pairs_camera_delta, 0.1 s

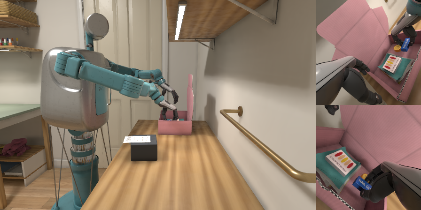R 73 100 1146, 2 98 18, 100 -1 -7, 19, tips 15 28 124, 21 61 126, 4 62 125. L 79 -23 1348, 3 98 18, -92 -5 40, 72, tips 15 -3 125, 21 -91 126, 4 -90 125. Base. Camera 378, 0 -98 -19

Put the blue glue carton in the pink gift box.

R: position x=+0 y=+27 z=+5 rotation rx=+0.1 ry=+0.1 rz=-0.3 grip=-15 thumb thumb_x=+1 thumb_y=+15 thumb_z=-5 index index_x=-1 index_y=-11 index_z=-4 middle middle_x=+0 middle_y=-4 middle_z=-2 | L: position x=+0 y=+0 z=+0 grip=+1 thumb thumb_x=+0 thumb_y=+0 thumb_z=+0 index index_x=+0 index_y=+0 index_z=+0 middle middle_x=+0 middle_y=+0 middle_z=+0 | base forward=+0 left=+0 turn_left=+0.0
